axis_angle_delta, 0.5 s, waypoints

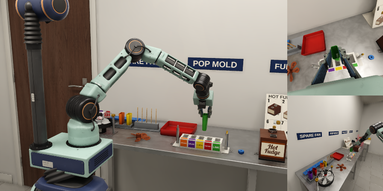R 571 -433 195, 68 1 -73, 1 -100 0, 27. Base. Camera -984 -654 615, 92 34 -20, 35 -94 0

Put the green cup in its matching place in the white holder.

position: -2.2 -6.9 -2.2; rotation: -0.43 -0.12 -0.90 0.9; gripper: 2.5
base: 0.0 0.0 0.0
